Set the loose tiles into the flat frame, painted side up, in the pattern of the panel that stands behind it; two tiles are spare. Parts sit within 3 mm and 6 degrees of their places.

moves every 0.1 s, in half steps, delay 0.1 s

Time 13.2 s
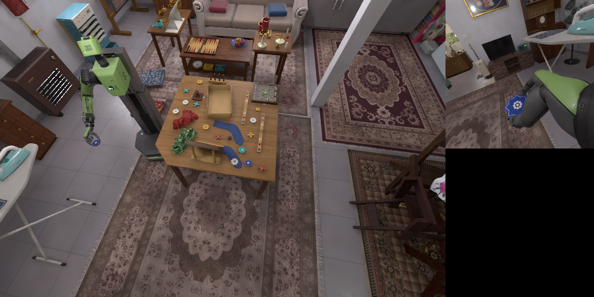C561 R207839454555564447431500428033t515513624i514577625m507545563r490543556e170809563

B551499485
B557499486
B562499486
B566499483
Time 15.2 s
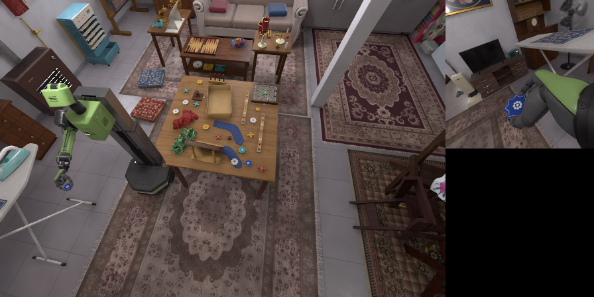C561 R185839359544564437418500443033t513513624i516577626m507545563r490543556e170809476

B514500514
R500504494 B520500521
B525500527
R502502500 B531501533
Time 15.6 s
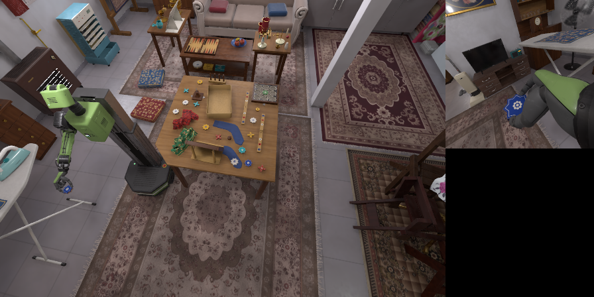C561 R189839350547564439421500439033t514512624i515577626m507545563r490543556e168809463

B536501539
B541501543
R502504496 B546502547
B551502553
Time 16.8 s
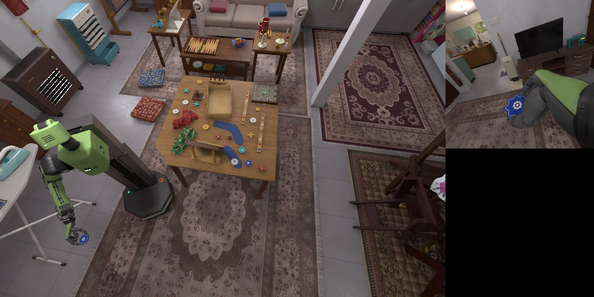C561 R261839260570564470460500408033t514512624i515577626m507545563r490543556e190809346

B575505575
B575506576
B574506575
B573506574
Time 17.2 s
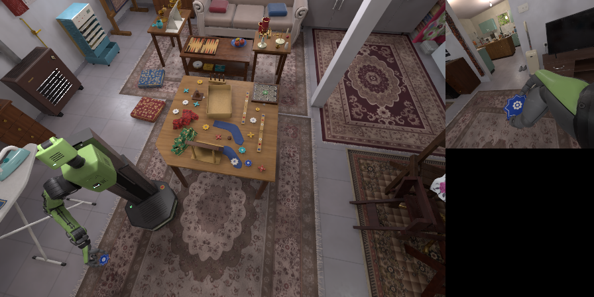C561 R307839232575564486482500402033t514512624i515577626m507545563r490543556e218809300

B573505572
B571505570
Rt503519498 B570505569
B567505568
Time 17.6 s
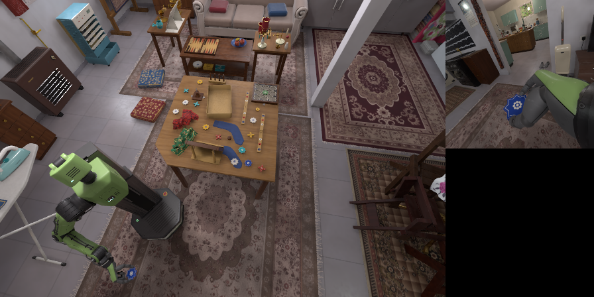C561 R356839217577564503504500400033t514512624i515577626m507545563r490543556e254809263

B564505564
B560504560
B556504555
B553504552
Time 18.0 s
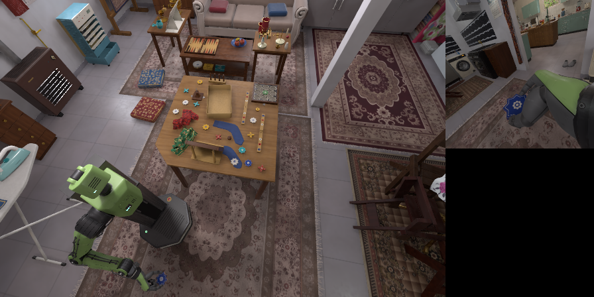C561 R401839212574564518523500403033t516513625i515577626m507545563r490543556e291809239

B549503548
B544503542
B539502537
B534502532
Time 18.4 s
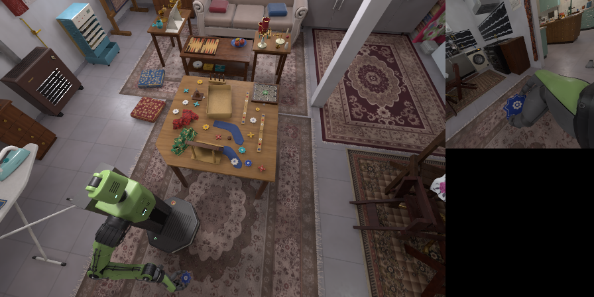C561 R432839215571564528536500407033t516513625i515577626m507545563r490543556e314809228

B528502525
Rt501518497 B522501520
R498500500 B517501512
R496500500 B511501508
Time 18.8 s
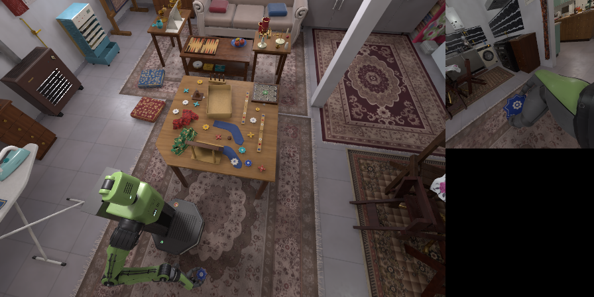C561 R455839219568564535545500411033t516513624i515577626m507545563r490543556e337809220

B505501504
hold
hold
hold
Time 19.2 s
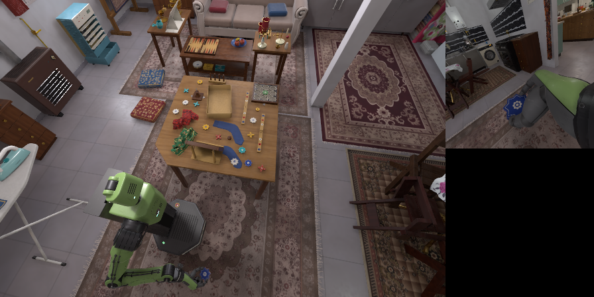C561 R457839219568564535546500411033t516513624i515577626m507545563r490543556e339809219

hold
hold
hold
hold
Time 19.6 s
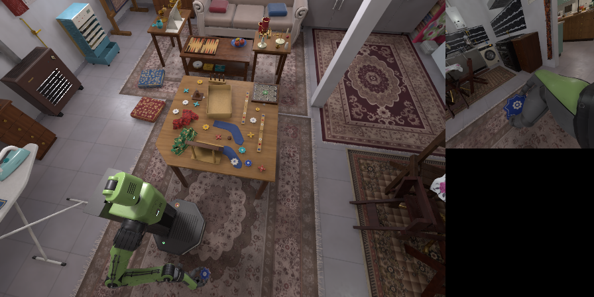C561 R457839219568564535546500411033t516513624i515577626m507545563r490543556e339809219

B500500500
B502500500
Rt500518497 B507500500
B514500499
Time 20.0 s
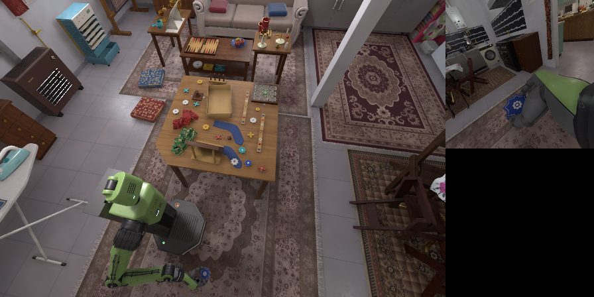C561 R458839219568564536546500411033t516513624i515577626m507545563r490543556e341809219

B521500496
B528500493
B534499492
B539499491
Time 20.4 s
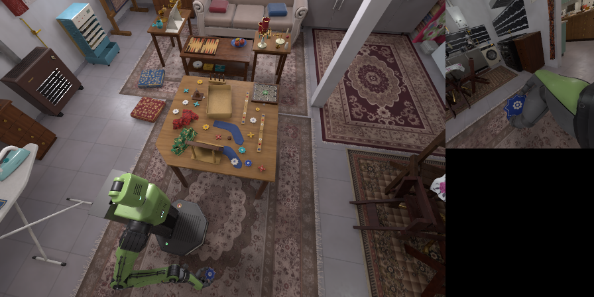C561 R469839218568564536547500412033t514513624i515577626m507545563r490543556e352809216

B545499492
B550499493
B555498494
B559498495
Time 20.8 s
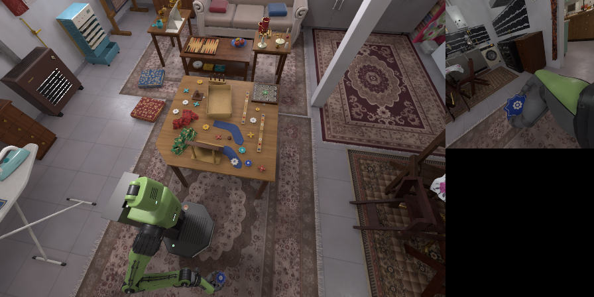C561 R487839213568564536546500411033t514513624i515577626m507545563r490543556e372809211

B564498497
B567498499
B569498500
B571499501
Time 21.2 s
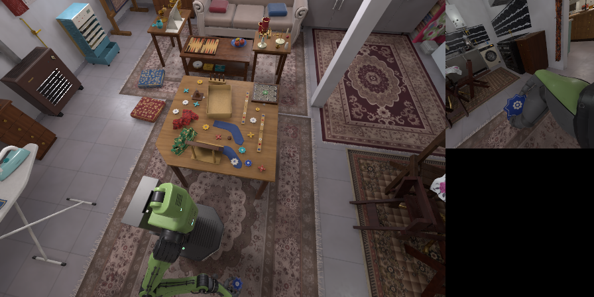C561 R513839205568564535545500411033t514513624i515577626m507545563r490543556e399809205

B573499502
B574499501
B573499501
B573499501
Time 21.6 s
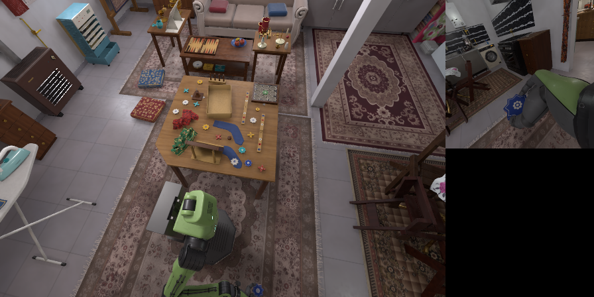C561 R544839197568564535545500411033t514513624i515577626m507545563r490543556e429809197

B573499502
Rt503518498i502482496 B571499502
B569499502
B566500502
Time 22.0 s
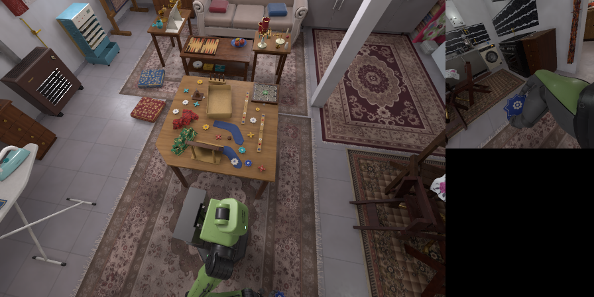C561 R574839189568564535545500411033t515513624i515577625m507545563r490543556e459809190

B562500502
B558500500
B554499499
B549500500
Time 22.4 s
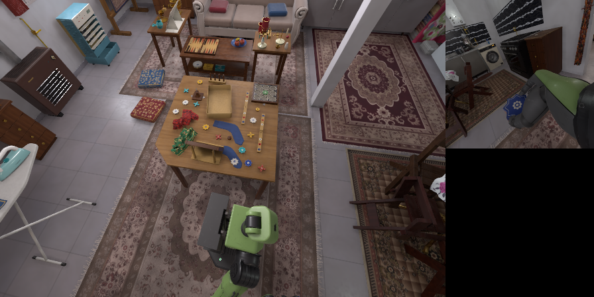C561 R599839183568564535545500411033t516512624i515577625m507545563r490543556e484809183

B544500501
B538500501
B532500499
Rt501518498 B526500500
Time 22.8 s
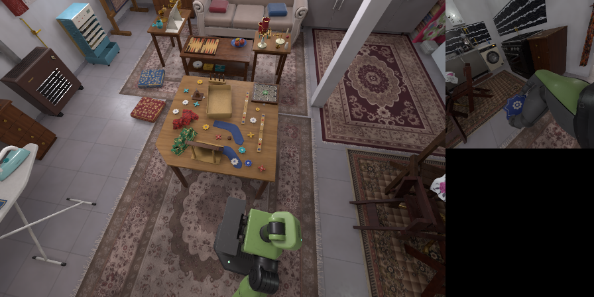C561 R617839179568564535545500411033t516512624i515577625m507545563r490543556e500809179

B520500500
B513500500
B506500500
B502500500
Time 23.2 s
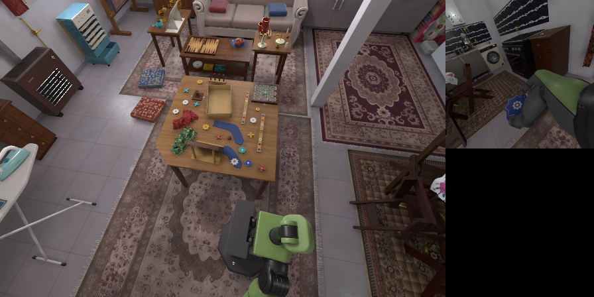C561 R625839177568564535545500411033t515512624i515577625m507545563r490543556e506809177

B503500502
B507500506
B511500511
B515500517
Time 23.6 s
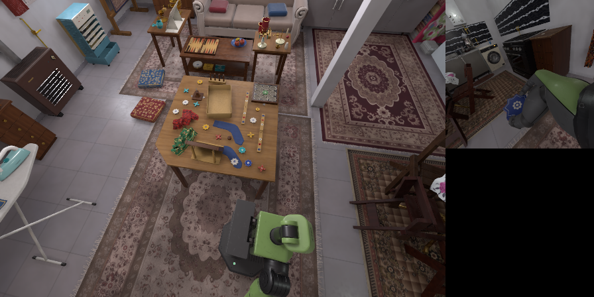C561 R626839177568564535546500411033t515512624i515577625m507545563r490543556e508809177

B518500521
B522500525
B525500529
B528501533
